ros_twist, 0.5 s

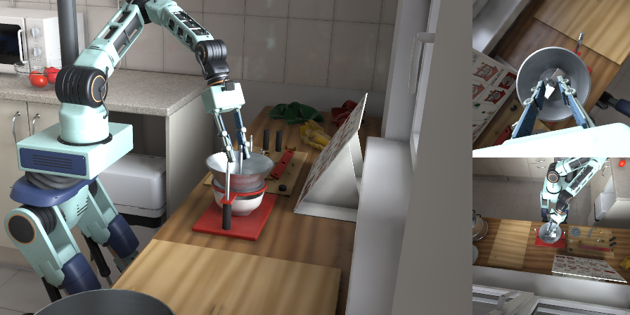R 466 19 176, 37 -30 -88, -65 -76 -1, 32. Base. Camera 786 -1311 663, -22 91 -34, 97 25 3

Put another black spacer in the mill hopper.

twist: {linear: {x: -0.037, y: 0.058, z: 0.108}, angular: {x: 0.02, y: 0.03, z: 0.00}}
gripper: {position: 0.032}
cmd_vel: {linear: {x: 0.000, y: 0.000}, angular: {z: 0.000}}
